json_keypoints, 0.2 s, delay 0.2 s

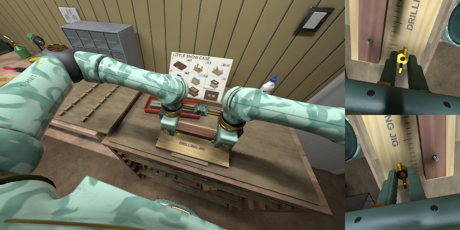R 390 -83 115, 0 0 -100, 100 1 0, 18. L 388 97 116, 0 -1 -100, -100 0 0, 18. Base. Head 17 50. Camera 141 23 524, 61 19 -77, 29 -96 0
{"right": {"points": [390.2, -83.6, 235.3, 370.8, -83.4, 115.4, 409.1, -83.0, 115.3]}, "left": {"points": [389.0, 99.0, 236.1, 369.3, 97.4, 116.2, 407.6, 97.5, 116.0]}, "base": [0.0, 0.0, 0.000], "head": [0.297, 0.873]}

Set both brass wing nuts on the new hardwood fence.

{"right": {"points": [443.4, -83.1, 249.9, 433.1, -82.9, 129.9, 453.1, -82.7, 129.9]}, "left": {"points": [441.0, 98.1, 250.4, 430.9, 96.9, 130.4, 450.9, 97.0, 130.4]}, "base": [0.1, 0.0, 0.000]}
